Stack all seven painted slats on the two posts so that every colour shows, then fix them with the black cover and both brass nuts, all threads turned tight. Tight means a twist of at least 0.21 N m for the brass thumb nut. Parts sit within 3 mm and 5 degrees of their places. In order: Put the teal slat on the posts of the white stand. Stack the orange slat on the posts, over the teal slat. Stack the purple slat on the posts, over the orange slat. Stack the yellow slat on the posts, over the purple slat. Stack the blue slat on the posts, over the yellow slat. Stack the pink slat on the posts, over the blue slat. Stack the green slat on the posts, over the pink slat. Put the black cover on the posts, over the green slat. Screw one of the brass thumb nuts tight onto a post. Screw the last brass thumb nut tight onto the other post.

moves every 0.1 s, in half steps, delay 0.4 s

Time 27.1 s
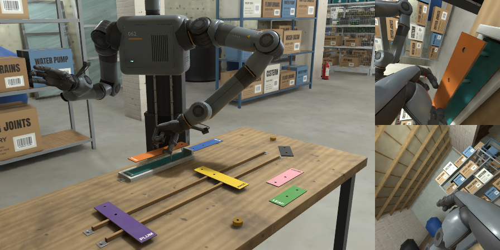C516 R386534540532493405411464473096t517487622i529606623m506607625r482607621e401567676 L471609554452577459574510433026t517483608i527425609m506455564r486457556e575515571

L500502500
L500504502502500498500
L500508502
L500512500500500500500
L500520500
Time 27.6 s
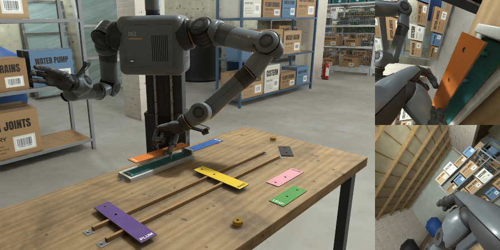C516 R386534540532493405411464473096t517487622i529606623m506607625r482607621e401567676 L471610554452577459574510433026t517483608i527425609m506455564r486457556e575516571

L500528500
L500534500
L500532500
L500520500
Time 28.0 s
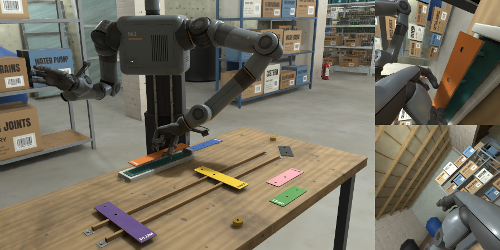C516 R385534540532493405411464473096t517487622i529606623m506607625r482607621e401567676 L471613554452578459574510433026t517483608i527425609m506455564r486457556e575517570

L500510500
hold
hold
hold
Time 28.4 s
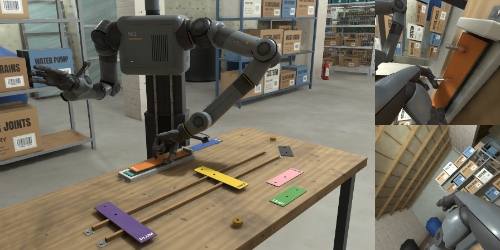C516 R386534540532493405411464473096t517487622i529606623m506607625r482607621e401567676 L471619554452578459574510433026t517483609i527425609m506455564r486457556e573522571

Lt503489497i499511496
L500500500t501496499i500504499
L500496500t500501500i500499500
L500490500t500502500
L500478500t500503500i500497500
L500466498500498500500t500505504i500494504m500501503r500501503
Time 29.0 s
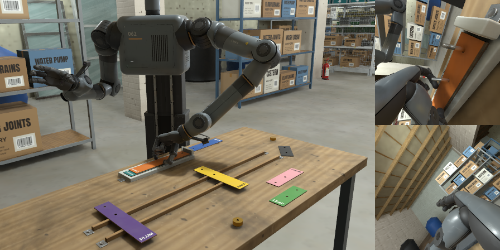C516 R386534540532493405411464473096t517487622i529606623m506607625r482607621e401567676 L471620554452578459574510433026t517483608i527425609m506455564r486457556e573523571

L499440490500492500500t500505505i500494505m500500506r500502506
L496420476500482500500m500500506r500503507
L488434445502470498500m500500506r500501506
L484462415502462498500t501500500m500501505r500500505
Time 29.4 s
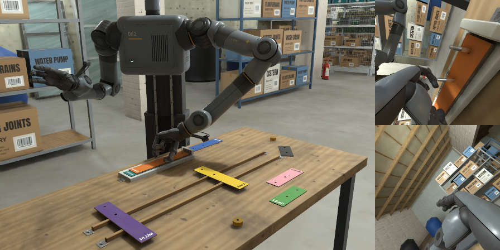C516 R386534540532493405411464473096t517487622i529606623m506607625r482607621e401567676 L472617554452578459574510434030t516485609i527423609m506455564r486457556e573521571

L482482398502456500500m500501504
L482494394502454500500r500500502
L484496392502454500500
L484496392502456500500m500500501
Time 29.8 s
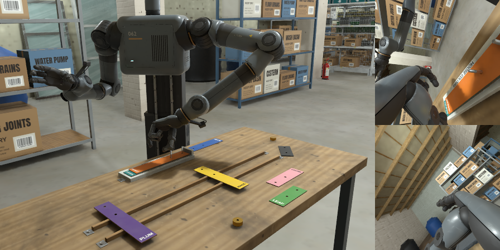C516 R386534540532493405411464473096t517487622i529606623m506607625r482607621e401567676 L470603545461579452584510447036t516490613i527418614m506456571r487460564e577516575

L482500392502456498500
L480500394502454498500
L480500392502454500500
L482500394502456500500
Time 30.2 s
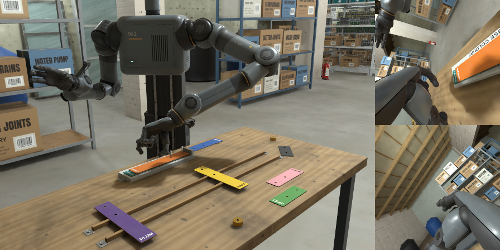C516 R386534540532493405411464473096t517487622i529606623m506607625r482607621e401567676 L467601521479580444597510478036t517489613i527418614m506456574r487460567e574530577

L480500392500456500500
L480500392500456500500
L478502392502456500500
L478504394502456500500
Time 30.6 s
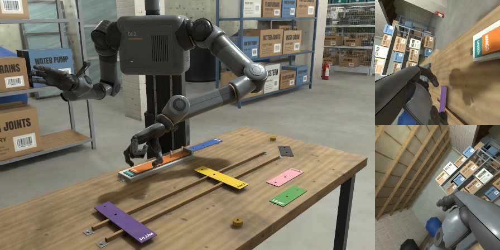C516 R386534540532493405411464473096t517487622i529606623m506607625r482607621e401567676 L463601498499582442599509511036t517489613i527418614m506456575r487460567e563545574

L478508394502456500500
L478514398502456502500
L482528424502464502500
L487540457500472500500
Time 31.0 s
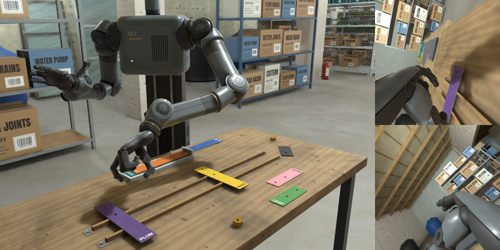C516 R386534540532493405411464473096t517487622i529606623m506607625r482607621e401567676 L460602474518583447590509543036t517489613i527418614m506456575r487460567e543554567

L494538479498480500500
L496532496498486500500
L498520502
hold
